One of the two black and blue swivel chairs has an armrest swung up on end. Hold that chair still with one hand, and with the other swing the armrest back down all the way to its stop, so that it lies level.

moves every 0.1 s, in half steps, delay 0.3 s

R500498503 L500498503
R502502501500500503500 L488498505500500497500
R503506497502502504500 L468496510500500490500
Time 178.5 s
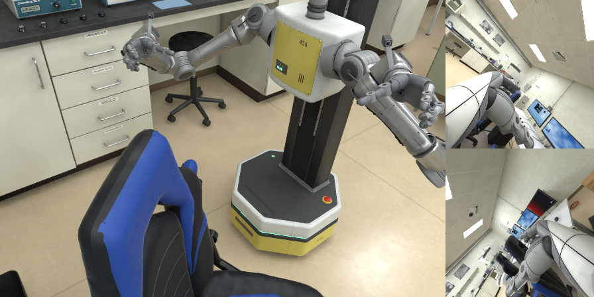C539 R457621498568490427427494432104t509490633i525612635m507613635r489613631e466687612 L589594399425504434437526573104t509510633i525388635m506387635r489387631e664667440

R505512491504502508500 L440496516499502479500
R507518488504502514500 L414494520500504469500e491394467
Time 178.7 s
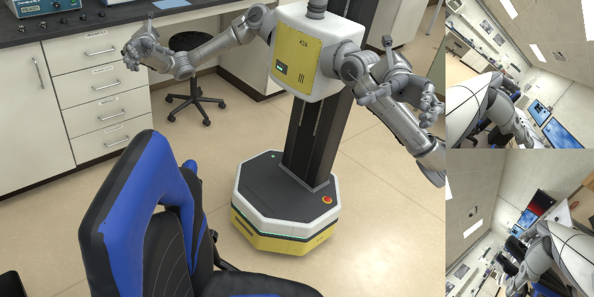C539 R457621498568490427427494432104t509490633i525612635m507613635r489613631e466687611 L588594399425504434437526573104t509510633i525388635m506387635r489387631e664667440

R510522485506504515500 L398494523501506462500e488362467
R510524485506504515500 L396494526501506454500
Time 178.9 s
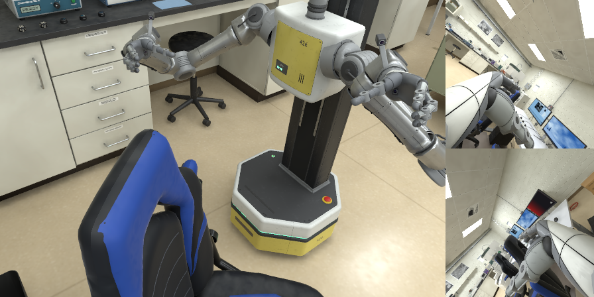C539 R457622497567492427426493433104t509490633i525612635m507613635r489613631e466687612 L584594400425508434438529573104t509510633i525388635m506387635r489387631e664664439

R509520486504502514500 L406496523500508453500
R507518488505502512500 L422494519499508457500e469382493
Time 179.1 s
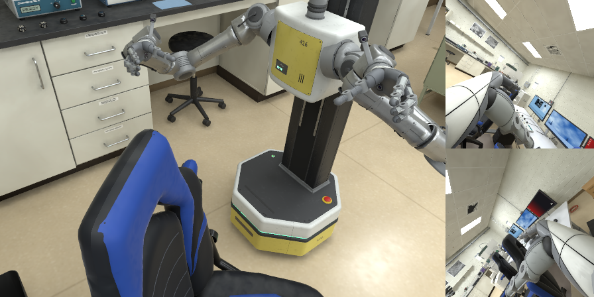C539 R458625496567497426426490433104t509490633i525612635m507613635r489613631e466686611 L574594402426517435444537574104t509510633i525388635m506387635r489387631e663653435

R507516488505502512500 L430496515501508462500e438448478
R509518486505502512500 L425496516499512457500e413486467
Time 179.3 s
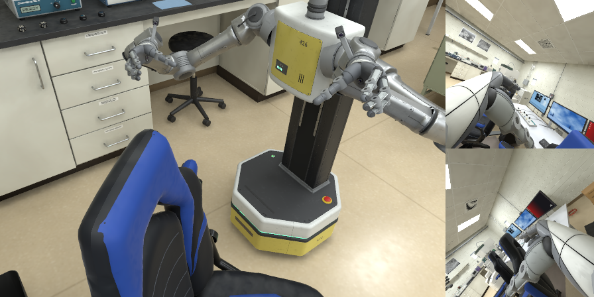C539 R459628494566502425426488434104t509490633i525612635m507613635r489613631e466686611 L562594404429530436452545575104t509510633i525388635m506387635r489387631e661636432

R508522484505502512500 L414496517498514452500e397494464
R508522484506504515500 L412494518495516449500
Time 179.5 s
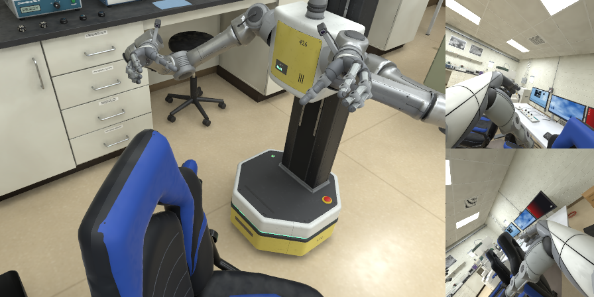C539 R460630492565507425426486434104t509490633i525612635m507613635r489613631e466686611 L555595405433540437460552576104t509510633i525388635m506387635r489387631e658623431

R510522485506504515500 L415494521495518449500
R511522483506502515500 L418496521494518451500
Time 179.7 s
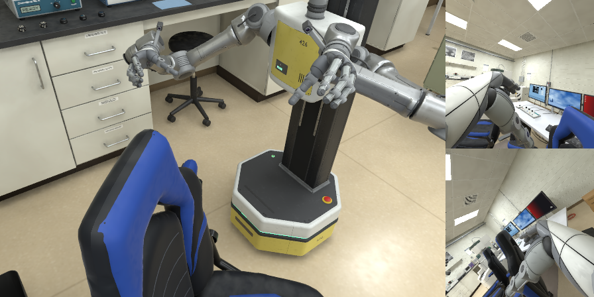C539 R461633490565511424426484434104t509490633i525612635m507613635r489613631e466686610 L547595406438551440472558577104t509510633i525388635m506387635r489387631e649621428

R511522483507502516500 L421498518494520451500
R510522482507502516500 L425498516492522450500
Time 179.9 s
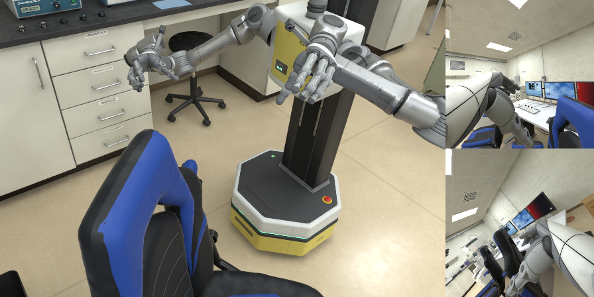C539 R462636488563516424426481435104t509490633i525612635m507613635r489613631e465685610 L538595408446561442488562577104t509510633i525388635m506387635r489387631e638620424

R511522483507500516500 L428498516491522451500
R511522483506500515500 L430500515491524454500
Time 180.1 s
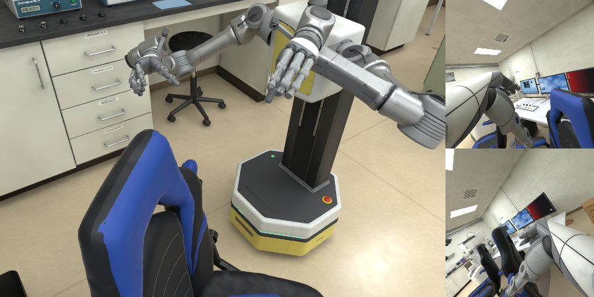C539 R463638486561521424427478435104t509490633i525612635m507613635r489613631e465685610 L529596409454569444504564576104t509510633i525388635m506387635r489387631e627618423

R510522482507502514500 L432502514491526454500
R511522480509502515500 L433502512490526455500e446474510
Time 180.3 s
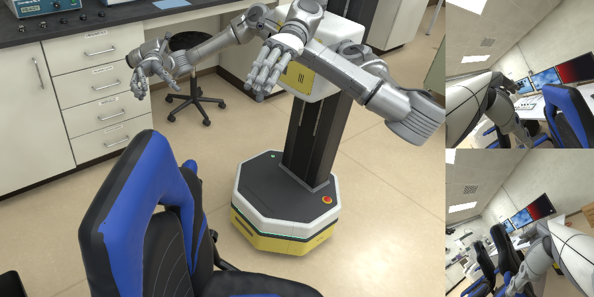C539 R463641484559527424428475435104t509490633i525612635m507613635r489613631e464684609 L522596410464576446522564574104t509510633i525388635m506387635r489387631e619616422

R512522482507500516500 L436502512487528456500
R512522482507500516500 L439502512487528456500
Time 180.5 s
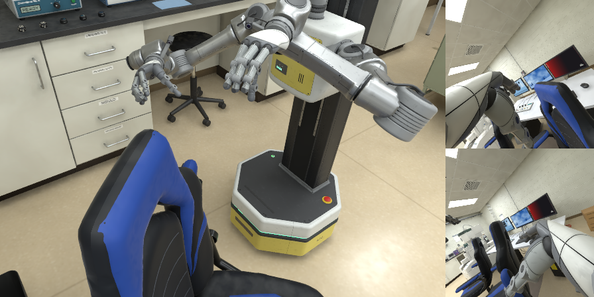C539 R464644482558532425429473435104t509490633i525612635m507613635r489613631e464683608 L515597412473580446539560570104t509510633i525388635m506387635r489387631e612614423

R512522482507500516500 L439502512487530459500
R512522482506500515500 L440504510487532459500
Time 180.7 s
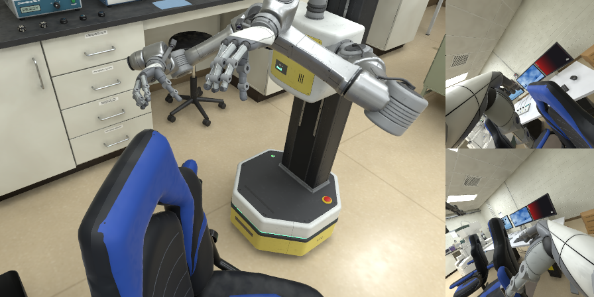C539 R465647479555537425431471434104t509490633i525612635m507613635r489613631e464682607 L508597412482582445555554563104t509510633i525388635m506387635r489387631e606610424

R512520482506500515500 L443506510487532459500
R512520482509500515500 L444508508488534461500
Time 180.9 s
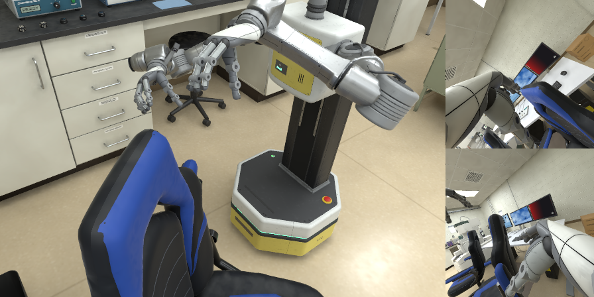C539 R466650477553542427433469433104t509490633i525612635m507613635r489613631e463681606 L502598413490582443570546555104t509510633i525388635m506387635r489387631e600608425

R512522482509500515500 L445508507486534463500e450498516
R514522480507500516500 L449510505485536464500
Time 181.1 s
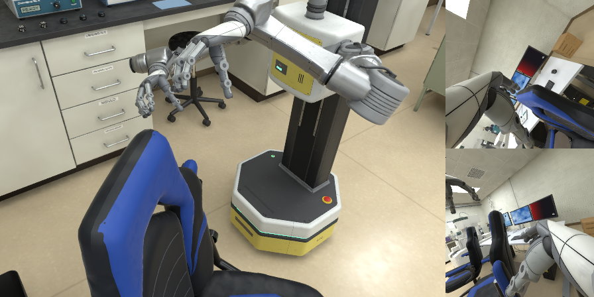C539 R468653475551547427434466432104t509490633i525612635m507613635r489613631e463681605 L496598413497580441582536545104t509510633i525388635m506387635r489387631e595605427

R512520479507500516500 L451512503485538464500
R514520480509500515500 L453514500485538464500
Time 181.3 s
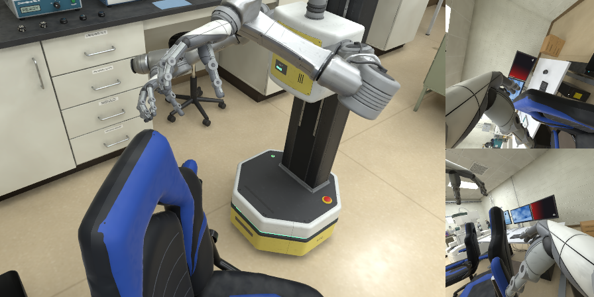C539 R469655473548552429436465431104t509490633i525612635m507613635r489613631e462680603 L490599414501578437591525533104t509510633i525388635m506387635r489387631e590603429

R514520480507498514500 L456516497485538467500
R514518480507498514500 L465518492486536470500
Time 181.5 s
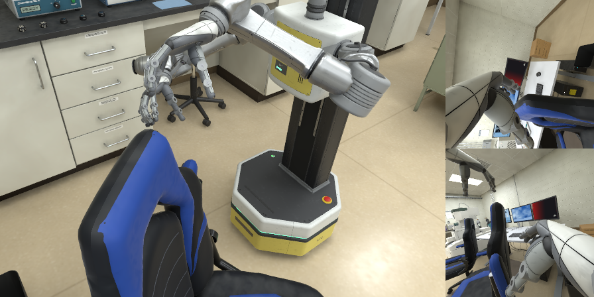C539 R470658471545556430439463430104t509490633i525612635m507613635r489613631e462679601 L484600414503574433597513520104t509510633i525388635m506387635r489387631e585603430

R511516483505500512500 L476518485486532476500
R510510488505500509500 L486514486490526481500
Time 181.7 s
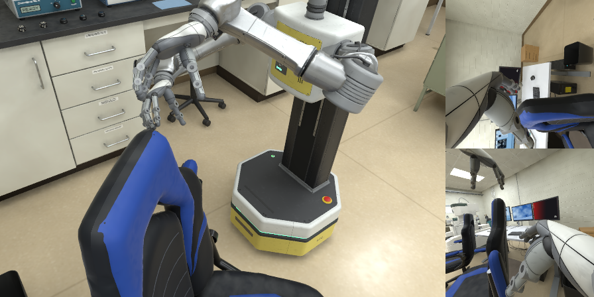C539 R471661469542560432441462429104t509490633i525612635m507613635r489613631e462678600 L479602413504570429600500506104t509510633i525388635m506387635r489387631e581602432

R509506492505500507500 L494510492495518488500
R505502497502500504500 L497504497497510495500
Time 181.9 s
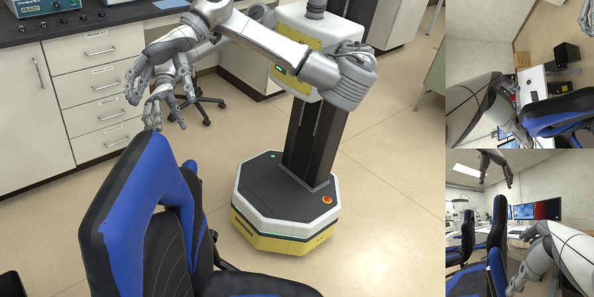C539 R472663466540564434443460428104t509490633i525612635m507613635r489613631e462677597 L476604411502566425599489493104t509510633i525388635m506387635r489387631e578601433

L500500500498504499500
hold
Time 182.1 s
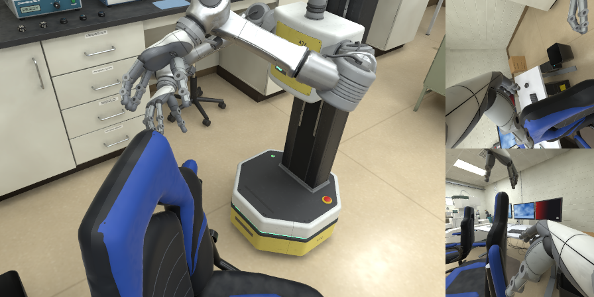C539 R473664465538566435444460427104t509490633i525612635m507613635r489613631e462676596 L474606410500564423597482485104t509510633i525388635m506387635r489387631e578602434

hold
hold
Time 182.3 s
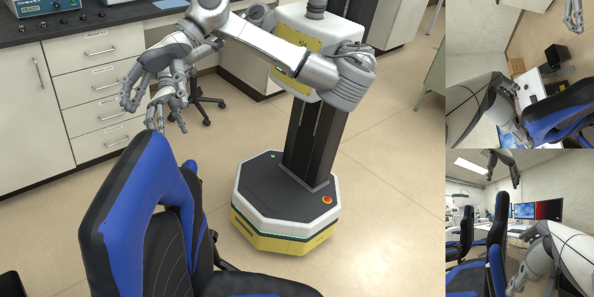C539 R473665465537567435445460427104t509490633i525612635m507613635r489613631e462676595 L474606409499563422597481483104t509510633i525388635m506387635r489387631e578602434

hold
R503496503 L505496504
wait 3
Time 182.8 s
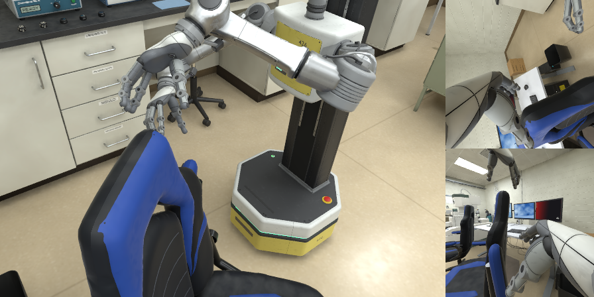C539 R473665465537567435445460427104t509490633i525612635m507613635r489613631e462676595 L474606409499563422597481483104t509510633i525388635m506387635r489387631e578602433

R510514490e511514486 L500514487
R520532475e518522476 L500530469t500498500i500502500m500502500r500502500
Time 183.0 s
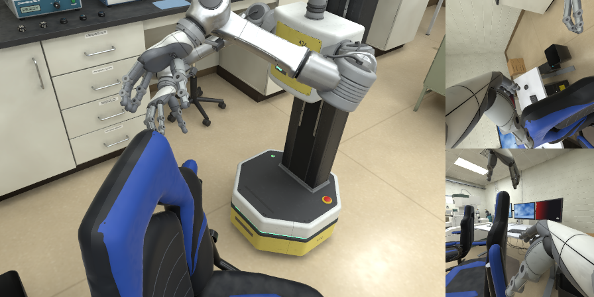C539 R473664465537567435445460427104t509490633i525612635m507613635r489613631e462676595 L474606409499563422597481483104t509510633i525388635m506387635r489387631e578602433

R527546460e522526467 L499546450t500497501i500502501m500501500r500503500
R530550455e525526461 L497552443t500488503i500507502m500505501r500505500
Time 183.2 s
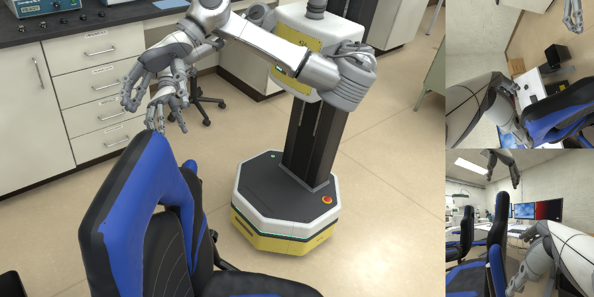C539 R473665465537567435445460427104t509490633i525612635m507613635r489613631e462676595 L474606409499563422597481483104t509510633i525388635m506387635r489387631e578602433

R528550456e526526462 L498548446t500497500i500503500m500503500r500502500
R525542461e524522465 L500538453t500498500i500501500m500501500r500504500
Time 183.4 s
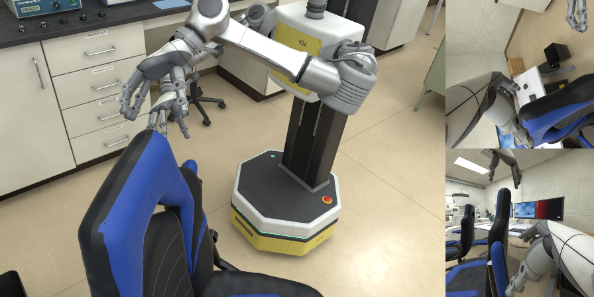C539 R476669461537567435445460427104t509490633i525612635m507613635r489613631e464678593 L474610405499563422597481483103t509509633i525389635m506388635r489388631e579604432

R520530472e517514473 L502526466t499489501i500505501m500502500r500504500
R514520483500500500500e512508482 L502516478t500502499i500501500m500502500r500503500
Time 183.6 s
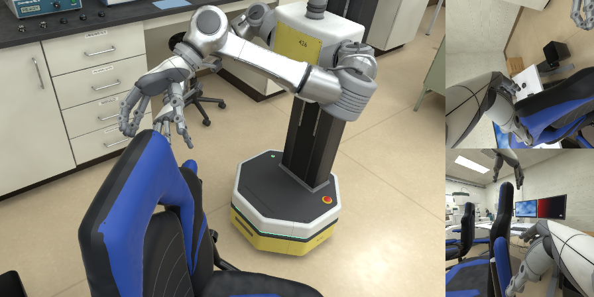C539 R479675456537567436445460427104t509490633i525612635m507613635r489613631e466681589 L473616398499563423597480483095t510503635i525393636m506391636r489391631e579607431

R506508492e506504489 L502508491t499503500m500500499
Re502502494 Lt499491500i500505500m500504500
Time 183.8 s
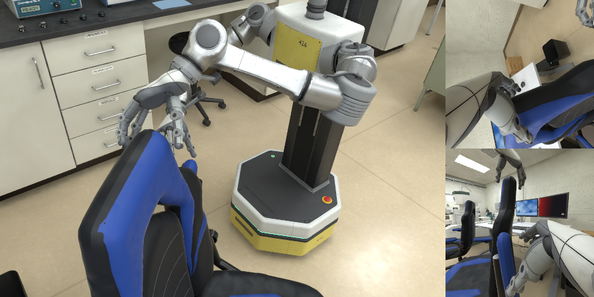C539 R481679452537567436445460427104t509490633i525612635m507613635r489613631e469683586 L473620393499563423597480483095t510503635i525393636m506391636r489393631e580609430

Lt500502499i500498499m500501500
Lt500502498i500500499m500504500r500502500
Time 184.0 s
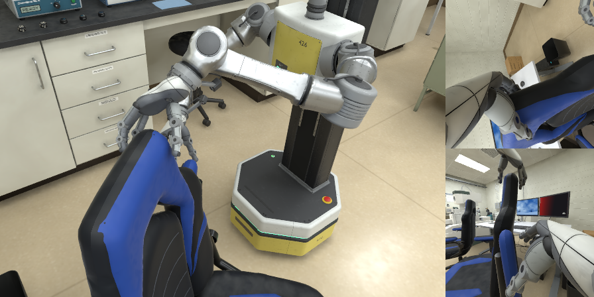C539 R482681450537567436445460427104t509490633i525612635m507613635r489613631e470684584 L474622391499563422597481483089t510500635i525396637m506393636r489395631e580611430

Lt499504498i500501499m500505500r500505500
Lt500498499i500504500r500505500
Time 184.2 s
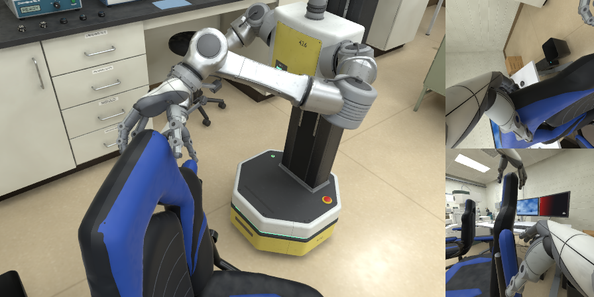C539 R482681450537567436445460427104t509490633i525612635m507613635r489613631e470685584 L474622391499563422597481483084t511496636i525398636m506394635r489395631e580611430

Lt501495500i500505500m500505500r500505500
Lt501495500i500505500m500505500r500505500
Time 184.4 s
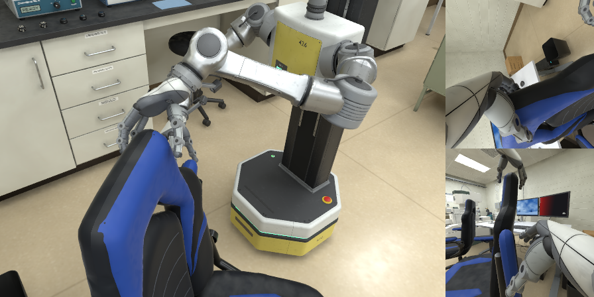C539 R482681450537567436445460427104t509490633i525612635m507613635r489613631e470685583 L474622391499563422597481483089t510501634i525396635m506396635r489396631e580611430

Lt501494500i500505500m500505500r500505500
Lt501495500i500505500m500505500r500505500
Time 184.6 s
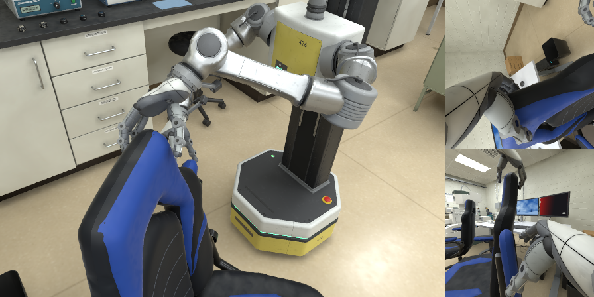C539 R482681450537567436445460427104t509490633i525612635m507613635r489613631e470685583 L474622391499563422597481483084t510499634i525399635m506399635r489400631e581611430

Lt501495500i500505500m500505500r500505500
Lt501495500i500505500m500505500r500505500
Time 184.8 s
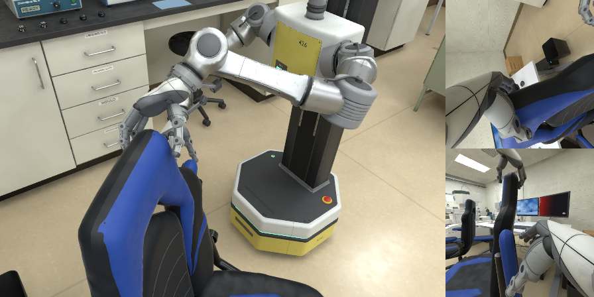C539 R482681450537567436445460427104t509490633i525612635m507613635r489613631e470685584 L474622391499563422597481483077t511496634i525403635m506403635r489403631e581611430

Lt501495500i500501500m501500500r500505500
Lt501495500i500499500m500499500r500505500
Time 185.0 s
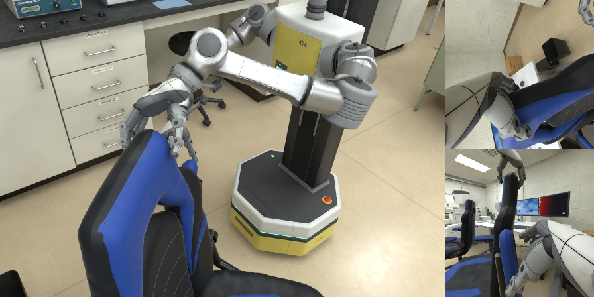C539 R482681450537567436445460427104t509490633i525612635m507613635r489613631e470685584 L474622391499563422597481483070t512493634i525406635m506406635r489406631e581611430

R503498503 Lt501495500m500499500r499500500
Lt501496500
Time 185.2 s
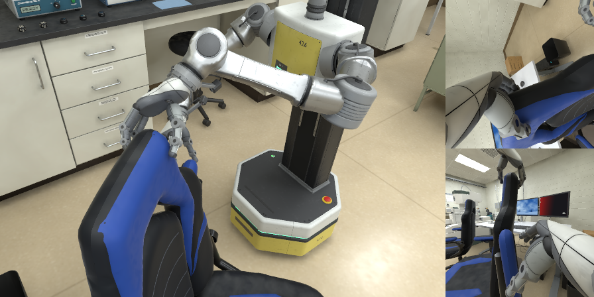C539 R482681450537567436445460427104t509490633i525612635m507613635r489613631e470685584 L473622391499563422597481483066t512489634i525407635m506407635r489409631e580611430

Lt500495500i500503500m500502500r500501500
Lt501482498i499511500m500506499r500503500
Lt502469494i499519499m500510499r500505500
